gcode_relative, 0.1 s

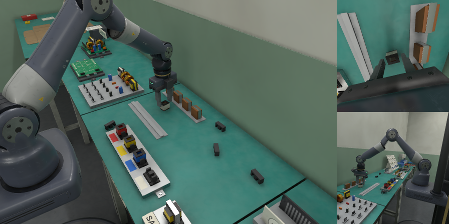R 578 177 39, 0 0 -100, 98 20 0, 47. Base. Camera 170 -627 618, 38 72 -58, 87 -49 -5

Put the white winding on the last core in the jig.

G91 G1 X-0.4 Y0.5 Z-4.0
